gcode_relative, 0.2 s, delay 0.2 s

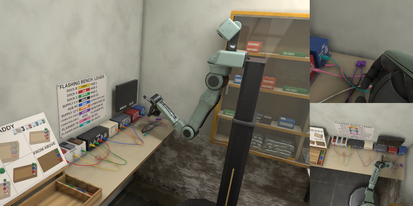R 606 -209 111, 43 -7 -90, -15 -99 0, 6, tips 22 38 128, 24 74 130, 8 52 90, -13 48 79. Base. Camera -163 1411 817, 40 -86 -31, -90 -44 7

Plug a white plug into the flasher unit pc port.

G91 G1 X0.8 Y0.7 Z-0.5 A0.0 B0.0 C0.0 S6.6
M100 (base) 0.0 0.0 -1.7
